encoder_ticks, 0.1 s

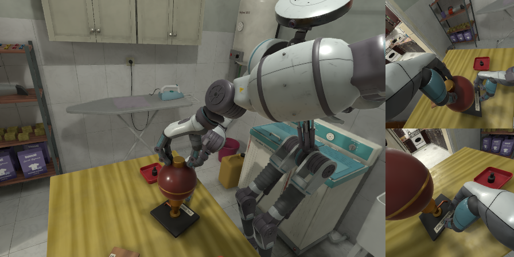R joints 43 20 -53 122 3 -76 111, 579 133 36, 18 74 -65, 85 -45 -27, 13, tips 21 35 153, 23 82 155, 9 54 93. L joints -20 127 34 128 73 -32 47, 613 183 246, -1 0 -100, -85 53 1, 46, tips 21 -25 153, 30 -91 155, 6 -91 154. Torso joints 469. Camera 778 709 639, -31 -83 -45, -95 31 9
2537,2281,1450,3436,2077,1185,3310,13,21,35,153,23,82,155,9,54,93,1821,3489,2438,3503,2875,1683,2588,46,21,-25,153,30,-91,155,6,-91,154,469

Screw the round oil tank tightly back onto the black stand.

2536,2279,1449,3420,2091,1183,3310,21,21,34,153,17,99,156,9,54,93,1735,3464,2557,3531,2753,1502,2831,46,22,-25,153,30,-91,155,6,-91,154,468
